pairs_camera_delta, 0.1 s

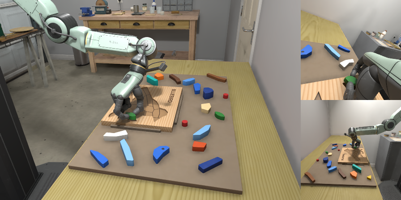R -73 64 867, 11 94 33, -79 28 -54, 8, tips 22 36 128, 24 73 131, 8 53 76, -14 51 68. Base. Camera 509, -4 -88 -47

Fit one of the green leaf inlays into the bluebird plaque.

position x=-2 y=-1 z=+6 rotation rx=+0.2 ry=+1.3 rz=+1.2 grip=-8 thumb thumb_x=+0 thumb_y=+5 thumb_z=-1 index index_x=+1 index_y=-6 index_z=-2 middle middle_x=+0 middle_y=+0 middle_z=+0 ring ring_x=+0 ring_y=+0 ring_z=+0
